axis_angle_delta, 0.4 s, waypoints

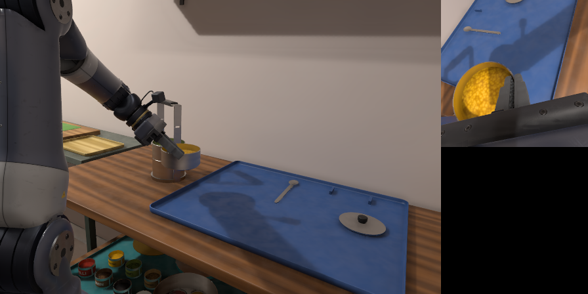R 475 39 157, 39 -63 -67, -85 -53 0, 4. Base. Camera -133 -445 401, 83 49 -28, 52 -85 5

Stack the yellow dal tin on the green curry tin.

position: -2.9 8.7 2.0; rotation: 0.14 -0.10 -0.99 0.5; gripper: 0.0
base: 0.0 0.0 0.0
